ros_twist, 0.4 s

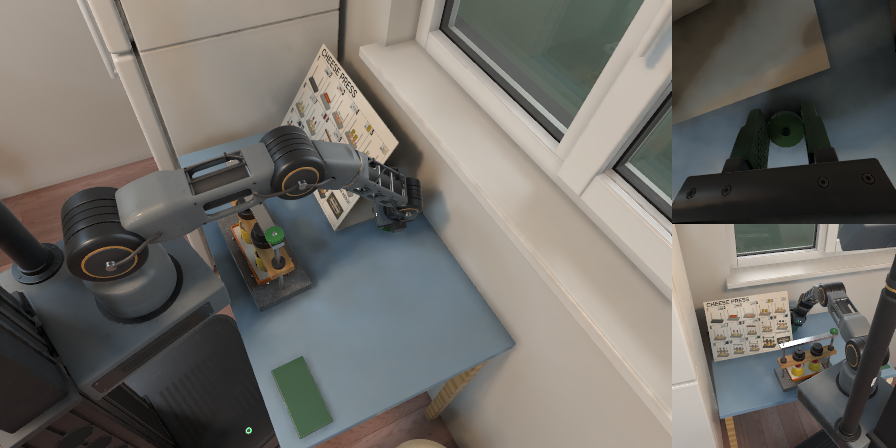R 637 -125 22, 17 31 -94, 88 -47 0, 35. Base. Camera 44 -526 965, 42 41 -81, 74 -68 3

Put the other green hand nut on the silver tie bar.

twist: {linear: {x: 0.000, y: 0.000, z: 0.004}, angular: {x: 0.00, y: 0.00, z: 0.00}}
gripper: {position: 0.000}
cmd_vel: {linear: {x: 0.000, y: 0.000}, angular: {z: 0.000}}
